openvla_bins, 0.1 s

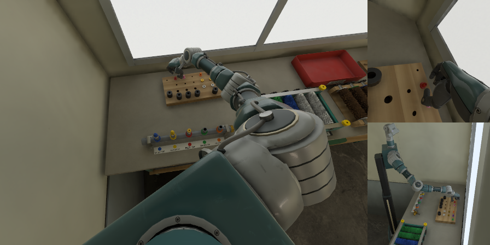R -50 -287 887, 0 39 92, -81 -53 23, 17, tips 17 24 107, 17 70 108, 7 43 74, -10 41 66, -21 39 59. Base. Head -34 66. Camera 754, 0 -40 -91

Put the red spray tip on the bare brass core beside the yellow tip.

127 129 132 128 128 128 33 129 130 127 129 126 127 128 128 126 128 128 126 128 128 126 128 128 128 128 128
